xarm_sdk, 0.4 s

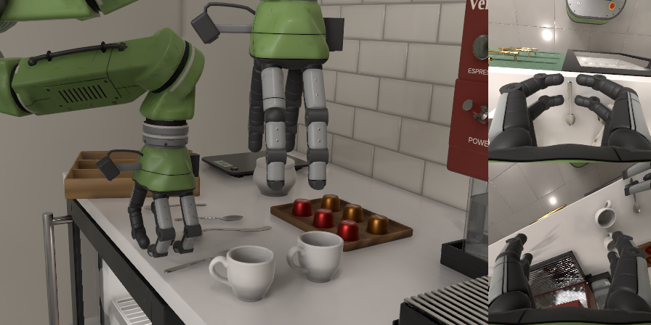R 526 -400 212, 0 0 -100, 39 92 0, 126, tips 18 -74 147, 18 74 147, -18 74 147, -18 -74 147. L 483 -173 33, -5 0 -100, -4 100 0, 16, tips 18 16 131, 18 -16 131, -18 -16 131, -18 16 131. Camera 219 -867 340, 48 85 -24, 87 -48 2
right.set_servo_cartesian([525.8, -399.6, 211.8, 179.9, 0.1, 156.9])
right.set_gripper_position(850)
right.move_thumb(18.4, -73.8, 146.7)
right.move_index(18.4, 73.6, 146.7)
right.move_middle(-18.4, 73.6, 146.7)
right.move_ring(-18.4, -73.7, 146.7)
left.set_servo_cartesian([482.7, -172.8, 32.5, -180.0, -2.9, -177.5])
left.set_gripper_position(106)
left.move_thumb(18.4, 15.9, 130.8)
left.move_index(18.4, -15.8, 130.6)
left.move_middle(-18.4, -15.8, 130.6)
left.move_ring(-18.4, 15.8, 130.6)

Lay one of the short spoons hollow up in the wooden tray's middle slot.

right.set_servo_cartesian([525.6, -399.4, 211.9, 179.9, 0.1, 156.9])
left.set_servo_cartesian([486.9, -171.8, -1.0, -180.2, -3.2, -175.7])
left.set_gripper_position(109)
left.move_thumb(18.4, 15.9, 130.9)
left.move_index(18.4, -16.2, 130.6)
left.move_middle(-18.4, -16.2, 130.6)
left.move_ring(-18.4, 16.2, 130.6)
